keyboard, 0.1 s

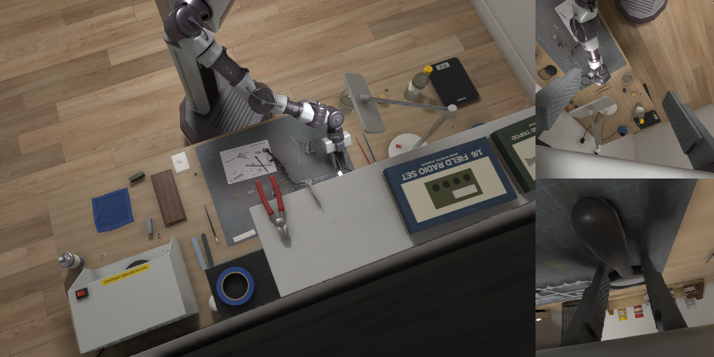R 299 1611 549, 23 75 -62, 94 0 35, 38. L 54 880 855, 0 100 0, 42 0 91, 104. Camera 2376, 0 96 29, 100 0 0

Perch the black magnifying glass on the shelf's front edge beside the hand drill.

-
